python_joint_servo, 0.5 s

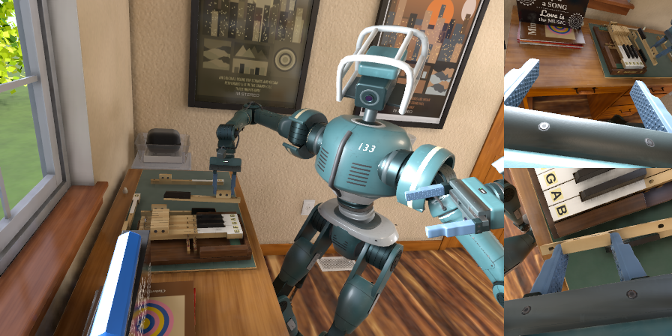R joints 96 98 -101 134 -86 68 -21, 320 -318 125, 20 30 -93, 83 -56 -1, 51. L joints 1 53 58 137 -63 90 -2, 299 291 358, 59 -70 -41, -74 -67 9, 110. Torso joints 357. Base. Camera 919 441 631, -64 -67 -39, -75 65 11
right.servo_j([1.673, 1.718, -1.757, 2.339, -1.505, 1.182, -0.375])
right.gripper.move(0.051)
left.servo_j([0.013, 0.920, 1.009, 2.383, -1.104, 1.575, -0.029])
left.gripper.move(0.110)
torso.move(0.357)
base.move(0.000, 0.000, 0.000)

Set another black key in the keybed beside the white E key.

right.servo_j([1.668, 1.541, -1.667, 2.346, -1.708, 1.242, 0.414])
right.gripper.move(0.040)
left.servo_j([0.013, 0.921, 1.009, 2.382, -1.104, 1.574, -0.028])
